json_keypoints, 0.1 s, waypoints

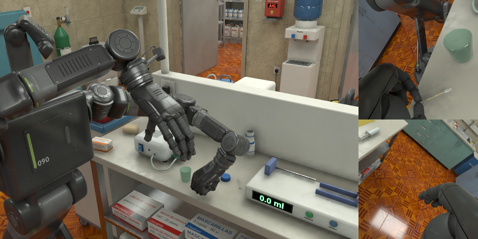R 474 38 392, 0 0 -100, 100 0 0, 96, tips 15 -12 123, 21 106 124, 4 106 125, -13 107 122, -28 104 102. L 360 359 13, -3 8 -100, 67 74 4, 0, tips 17 -37 106, 20 -52 108, 6 -45 65, -10 -41 59, -21 -41 54. Camera 893 -465 750, -55 72 -42, 80 60 -3
{"right": {"points": [474.1, 38.7, 512.4, 415.8, 38.5, 392.5, 531.8, 38.5, 392.2], "thumb": [14.9, -12.0, 123.1], "index": [21.1, 105.6, 124.2], "middle": [3.9, 106.3, 125.3], "ring": [-12.6, 106.7, 121.6], "little": [-28.2, 104.3, 102.2]}, "left": {"points": [362.8, 349.1, 132.6, 366.2, 366.0, 13.4, 352.8, 351.2, 12.6], "thumb": [17.5, -36.9, 105.8], "index": [19.6, -52.3, 107.8], "middle": [6.4, -44.5, 65.0], "ring": [-10.2, -41.3, 58.6], "little": [-21.4, -40.6, 53.6]}}

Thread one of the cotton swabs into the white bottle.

{"right": {"points": [472.8, 38.1, 513.4, 414.7, 38.0, 393.4, 530.7, 38.0, 393.4]}, "left": {"points": [341.3, 394.4, 160.8, 364.4, 417.4, 44.8, 354.8, 399.7, 41.2], "thumb": [18.2, -40.7, 104.0], "index": [20.5, -47.3, 104.8], "middle": [6.4, -44.5, 62.9], "ring": [-10.1, -42.3, 57.1], "little": [-21.3, -41.5, 51.7]}}
